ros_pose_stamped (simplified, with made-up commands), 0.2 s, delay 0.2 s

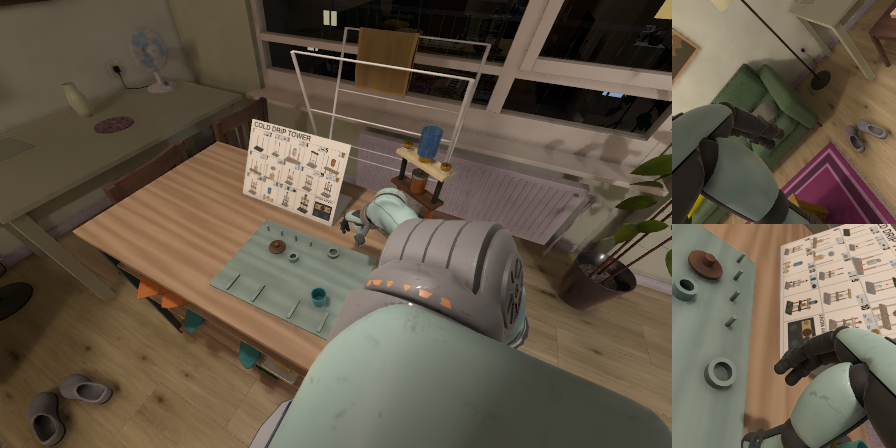R 219 -551 118, 0 -1 -100, 88 -47 1, 53, tips 13 6 105, 20 72 105, 5 72 106. L 461 319 527, 0 0 -100, -100 0 0, 81, tips 13 10 103, 18 -89 104, 3 -90 105. Base. Head -63 46. Camera 30 -72 699, 31 -62 -72, -89 -46 0
right_pose: {position: {x: 0.2186, y: -0.5514, z: 0.1180}, orientation: {x: 0.857, y: 0.515, z: 0.000, w: 0.004}}
right_gripper: {position: 0.0531}
right_thumb: {thumb_x: 0.0127, thumb_y: 0.0062, thumb_z: 0.1045}
right_index: {index_x: 0.0203, index_y: 0.0717, index_z: 0.1054}
right_middle: {middle_x: 0.0052, middle_y: 0.0720, middle_z: 0.1055}
left_pose: {position: {x: 0.4607, y: 0.3187, z: 0.5269}, orientation: {x: -0.708, y: 0.707, z: 0.000, w: 0.001}}
left_gripper: {position: 0.0806}
left_thumb: {thumb_x: 0.0127, thumb_y: 0.0103, thumb_z: 0.1033}
left_index: {index_x: 0.0178, index_y: -0.0890, index_z: 0.1043}
left_middle: {middle_x: 0.0034, middle_y: -0.0895, middle_z: 0.1052}
base: {forward: 0.0000, left: 0.0000, turn_left: 0.000}
head: {pan: -1.098, tilt: 0.800}

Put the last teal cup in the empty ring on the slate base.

right_pose: {position: {x: 0.2292, y: -0.4507, z: 0.1103}, orientation: {x: 0.776, y: 0.631, z: -0.001, w: -0.001}}
right_gripper: {position: 0.0534}
right_thumb: {thumb_x: 0.0128, thumb_y: 0.0060, thumb_z: 0.1045}
right_index: {index_x: 0.0202, index_y: 0.0720, index_z: 0.1054}
right_middle: {middle_x: 0.0051, middle_y: 0.0722, middle_z: 0.1055}
left_pose: {position: {x: 0.4604, y: 0.3191, z: 0.5270}, orientation: {x: -0.708, y: 0.707, z: -0.001, w: 0.002}}
head: {pan: -1.096, tilt: 0.799}
